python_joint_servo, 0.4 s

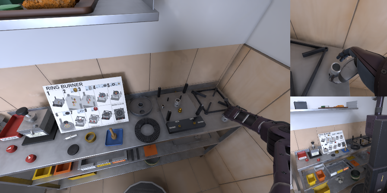R joints 63 51 -104 52 37 -44 144, 562 -513 55, 47 -1 -88, -1 -100 0, 54, tips 12 6 104, 20 73 105, 5 73 105, -8 34 56, -18 32 50. Torso joints 807. Base. Camera 130 1 677, 67 4 -74, 5 -100 0
arm.servo_j([1.105, 0.890, -1.819, 0.906, 0.647, -0.763, 2.507])
arm.gripper.move(0.054)
arm.move_thumb(0.012, 0.006, 0.104)
arm.move_index(0.020, 0.073, 0.105)
arm.move_middle(0.005, 0.073, 0.105)
arm.move_ring(-0.008, 0.034, 0.056)
arm.move_little(-0.018, 0.032, 0.050)
torso.move(0.807)
base.move(0.000, 0.000, 0.000)

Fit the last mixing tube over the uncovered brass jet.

arm.servo_j([1.024, 0.797, -1.800, 0.730, 0.657, -0.673, 2.501])
arm.move_thumb(0.012, 0.007, 0.104)
arm.move_little(-0.017, 0.032, 0.050)
